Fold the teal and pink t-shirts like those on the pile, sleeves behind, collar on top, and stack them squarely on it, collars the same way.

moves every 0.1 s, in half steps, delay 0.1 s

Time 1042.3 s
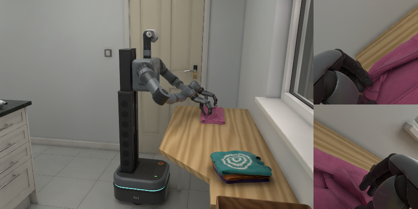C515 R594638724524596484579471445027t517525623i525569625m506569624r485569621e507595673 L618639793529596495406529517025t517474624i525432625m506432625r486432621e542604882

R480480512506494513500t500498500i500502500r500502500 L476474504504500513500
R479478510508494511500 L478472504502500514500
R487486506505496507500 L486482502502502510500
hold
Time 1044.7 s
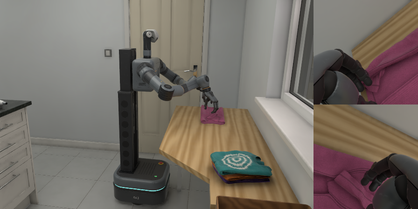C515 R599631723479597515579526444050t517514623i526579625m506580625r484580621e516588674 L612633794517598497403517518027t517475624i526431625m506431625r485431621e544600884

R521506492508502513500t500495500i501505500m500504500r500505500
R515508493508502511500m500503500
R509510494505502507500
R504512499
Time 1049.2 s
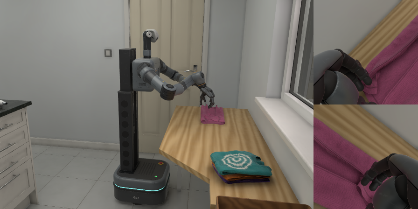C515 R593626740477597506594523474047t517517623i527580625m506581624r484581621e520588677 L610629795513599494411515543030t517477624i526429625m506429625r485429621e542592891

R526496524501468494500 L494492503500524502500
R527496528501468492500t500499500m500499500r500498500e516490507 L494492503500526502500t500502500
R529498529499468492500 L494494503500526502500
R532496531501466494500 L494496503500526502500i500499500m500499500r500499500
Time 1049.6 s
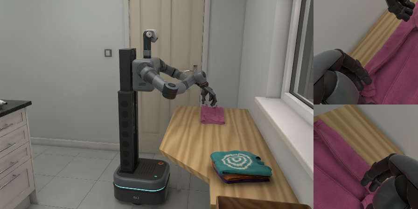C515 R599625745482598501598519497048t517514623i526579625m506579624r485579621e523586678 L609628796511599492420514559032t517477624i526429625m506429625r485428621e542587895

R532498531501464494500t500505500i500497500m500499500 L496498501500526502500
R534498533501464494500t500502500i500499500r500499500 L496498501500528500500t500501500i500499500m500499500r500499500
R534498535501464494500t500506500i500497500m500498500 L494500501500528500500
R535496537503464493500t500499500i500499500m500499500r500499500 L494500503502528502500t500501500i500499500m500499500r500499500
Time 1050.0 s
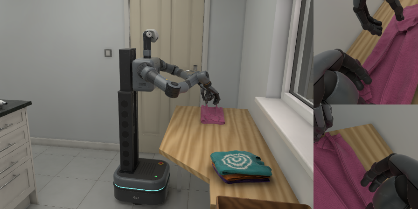C515 R606624752486599496596514524044t517517624i526577625m506578625r485578621e528585682 L607627796508599491434512574034t517479624i526428625m506428625r485428621e542581897

R535498537503464495500t500499500m500499500 L496502503502528502500t500501500
R535500537503464495500t500498500m500499500r500499500 L496502501500528500500t500502500i500499500m500498500r500498500
R533500537503464495500 L496502501502528500500i500499500
R531498537501466496500t500501500r500499500 L496502501502528502500i500499500
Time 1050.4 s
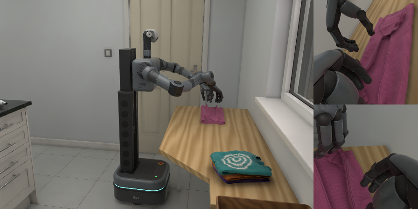C515 R614624761491599495586510550043t517517624i526576625m506577625r485578621e533584688 L606628796505599490451511587036t516480624i526427625m506427625r485426621e543575897

R529498538502466498500 L496502501502528502500
R529500536502466498500r500499500 L496504501502528500500i500499500
R526502534502468498500 L496504501500526500500
R522504535502468498500 L496502501500526500500
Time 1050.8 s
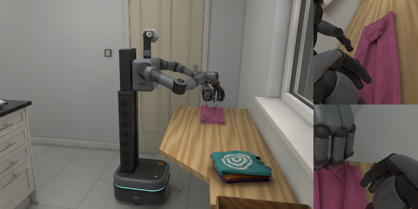C515 R621624769494600495570508571042t517517624i526576625m506576625r485577621e540582695 L605628796503600491471509595038t516481624i526426625m506426625r485425621e546574896

R522508533502468498500i500499500m500499500 L498502500500526500500
R522514531502470500500 L498504500500524500500e512500490
R520520531502472500500 L498508500500522500500
R517524529500472498500t500501500r500499500 L498510500500520500500
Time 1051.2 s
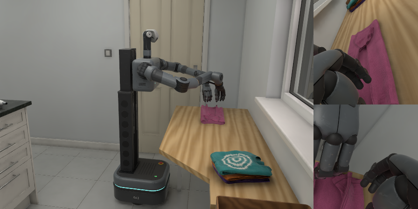C515 R626626776496600495552506585042t517518624i526576625m506576625r485576621e545581705 L604629797501600491490509599039t516481624i526425625m506426625r485425621e548574894

R515524528500474498500 L498512500500518500500
R515524528500476500500 L500514500500518500500
R515524526500478500500 L500516498500518500500
R514524524500478500500 L500518498500516500500
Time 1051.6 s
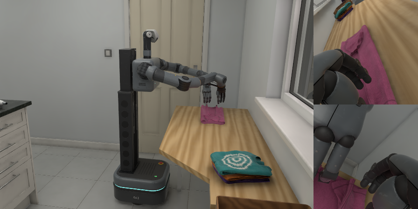C515 R629631783498600495533506594041t517518624i526575625m506575625r485575621e549581717 L604632797500600491505509599039t516481624i526425625m506426625r485425621e550577891

R512522524502480498500 L498518498500514500500
R510520521500482498500 L498514498500512500500
R504512511500490500500 L498508498500508500500
hold
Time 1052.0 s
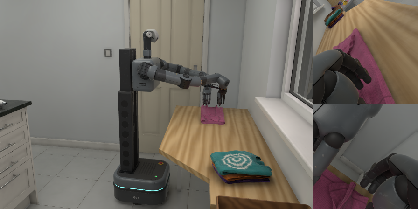C515 R632637788499600495519505598041t517518624i526575625m506575625r485575621e551579730 L604636796498600491516509598039t516481624i526425625m506426625r485425621e552580888

R500500498500500500500
hold
hold
hold
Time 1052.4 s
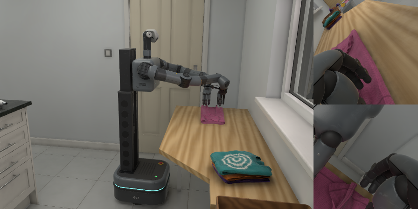C515 R632637788498600495517505598041t517518624i526575625m506575625r485575621e551578732 L604636796498600491517509598039t516481624i526425625m506426625r485425621e552580888

hold
L500500500
hold
L500500502
hold
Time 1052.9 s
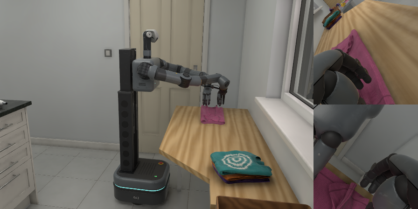C515 R632637788499600495517505598041t517518624i526575625m506575625r485575621e551578732 L604636796498600491517509598039t516481624i526425625m506426625r485425621e552580888

hold
hold
R502504498 L502506498
R502510498 L501512496
R502516498 L501516496502502500500
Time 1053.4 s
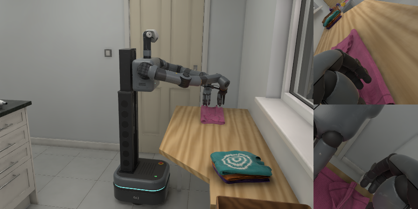C515 R632638788499600495517505598041t517518624i526575625m506575625r485575621e551578732 L604637796498600491517509598039t516481624i526425625m506426625r485425621e552580888

R503520495500500498500 L501518496
R504516497 L501516496
R502512498 L500512498
R500506500 L500506498
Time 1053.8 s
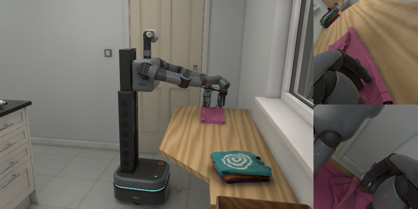C515 R633641787499600495517505598041t517518624i526575625m506575625r485575621e551579734 L605640795498600492518508598039t516481624i526425625m506426625r485425621e553582886

hold
R500500498
L498500500
hold
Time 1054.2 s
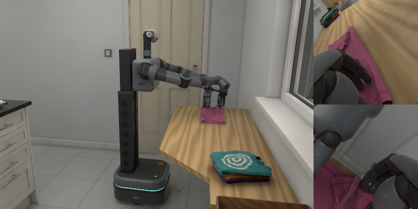C515 R633642787499600495517505598041t517518624i526575625m506575625r485575621e551579734 L605641795498600492518508598039t516481624i526425625m506426625r485425621e553582886

hold
R500500500 L500500500
R500502500 L500502500
R500504500 L500506498
R500506500 L500508498
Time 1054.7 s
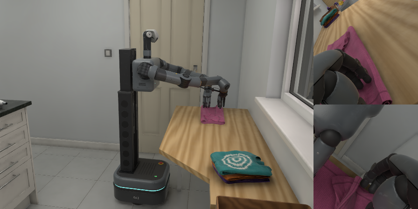C515 R633642787499600495517505598041t517518624i526575625m506575625r485575621e551579735 L604641795498600492518508598039t516481624i526425625m506426625r485425621e553582886

R500506500 L500506500
R500506500 L500506500
R500506500 L500508500
R500506500 Lt501501500
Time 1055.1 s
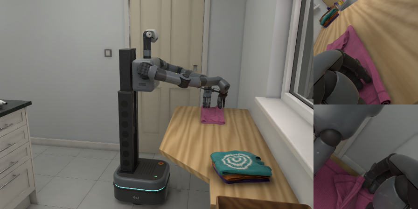C515 R633644787499600495517505598041t517518624i526575625m506575625r485575621e550580736 L605642795499600492518508598039t517481624i526425625m506426625r485425621e553583886

R500508500
R500508500
R500508498
hold
Lt501501500
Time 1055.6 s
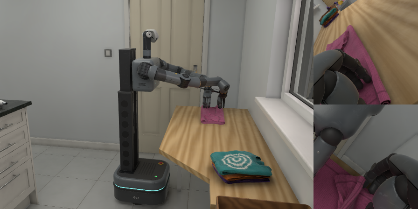C515 R633644787500600495517505598040t517518624i526575624m506575624r485575621e550580736 L604642795499600492518508598039t517481623i526425625m506426625r485425621e553583886

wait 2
Rt500502500i500498500m500498500r500498500 L500506500t500499501i500502500m500502500r500502500
R499508496t501512498i500494499m500497499r501494500 L500506498t501493499i500506499m500503499r501507500
R501508494t502524494i499488497m500493498 L499506496t501482497i499511498m500506498
R501508492t503536487i498480495m500489497r500495500 Lt503469491i499518495m500510497r501506500
Rt503533486i498480494m500488497r500496500 L499506496t504466487i498520494m500512497r500504500
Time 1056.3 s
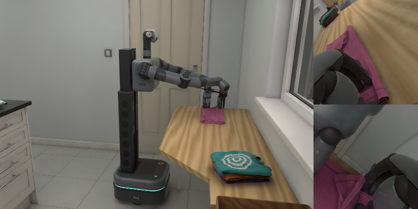C515 R633645787500600495517505598019t518533621i525567623m506570623r485570621e550580736 L604643795499600492518508598023t517471622i525433624m506430624r485431621e553583886

R499502494t502521490i499485496m500490498r500495500 L499502496t503474488i499517494m500511497r500505500
R499502494t502511496r501494500 L499502496t502485494i499512497r500505500
R499504494t502507498i499489498m500495500r501494500 L499504496t501490496i499512497m500506499r500505499
R499506494t502505499i499490498r500495500 L499504496t501491497r500504499
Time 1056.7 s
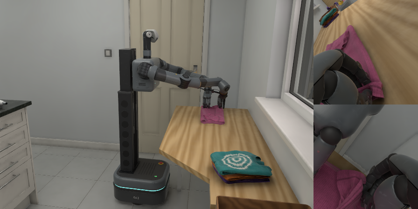C515 R633645786500600495517505598000t518548616i525560622m506562622r486564621e550580735 L604643794498600492518508598001t518456618i525439623m506438622r486437621e553584885

R499508494t501503500i499491498m500496500r500495500 L499506494t501492498i499511497m500506500r500504500
R499508492t501502501r500496500 L499506494t502490496i499511496m500506499r500504500
R499508492i499493498m500496500r500496500 L499506494t502489496i499511496r500504500
R501508492t501506498i499491497m500495499 Lt502484494i499514495m500507498
